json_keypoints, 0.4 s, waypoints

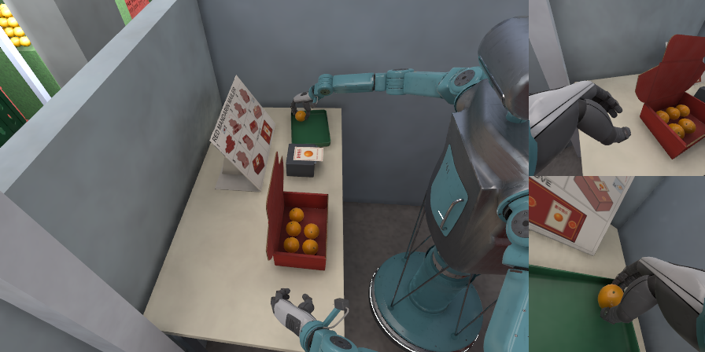R 600 -577 41, 6 -4 -100, 86 -51 7, 47, tips 15 15 125, 21 78 126, 4 77 126. L 543 325 164, -6 -71 -71, -100 9 0, 31, tips 15 -24 124, 21 -70 125, 5 -70 125. Base. Camera 497 624 952, 17 -65 -74, -98 -15 -10
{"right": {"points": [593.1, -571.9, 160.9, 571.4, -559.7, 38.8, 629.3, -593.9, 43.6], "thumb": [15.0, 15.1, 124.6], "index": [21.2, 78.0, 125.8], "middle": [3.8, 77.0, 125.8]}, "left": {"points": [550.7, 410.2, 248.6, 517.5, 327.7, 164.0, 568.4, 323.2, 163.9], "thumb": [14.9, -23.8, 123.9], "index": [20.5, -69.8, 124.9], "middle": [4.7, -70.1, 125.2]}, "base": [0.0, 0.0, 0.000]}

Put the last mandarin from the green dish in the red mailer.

{"right": {"points": [592.4, -571.8, 153.0, 577.9, -563.9, 31.5, 621.6, -589.8, 35.2], "thumb": [15.8, 25.0, 122.9], "index": [20.5, 70.7, 124.2], "middle": [4.7, 72.7, 124.2]}, "left": {"points": [550.4, 410.3, 248.9, 517.4, 327.8, 164.3, 568.0, 323.3, 164.3], "thumb": [15.1, -23.6, 123.8]}, "base": [-0.1, 0.2, 0.000]}
